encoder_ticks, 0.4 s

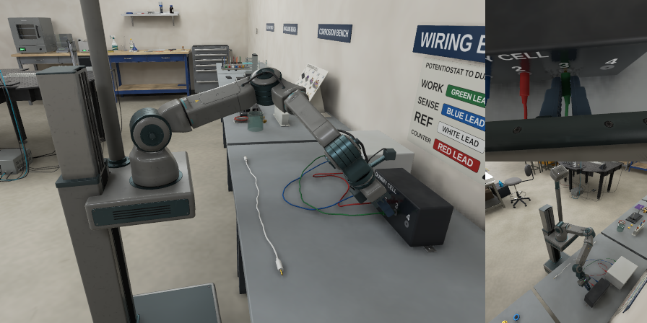R joints -8 71 -70 93 -66 -63 -90, 669 -321 910, 64 -7 -77, -11 -99 0, 11. Torso joints 530. Base. Camera 140 -969 1375, 19 90 -40, 98 -21 -1
1959,2861,1251,3106,1300,1326,1026,11,530,0,0,2048

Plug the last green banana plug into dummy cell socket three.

1965,2867,1256,3085,1303,1334,1036,0,530,0,0,2048
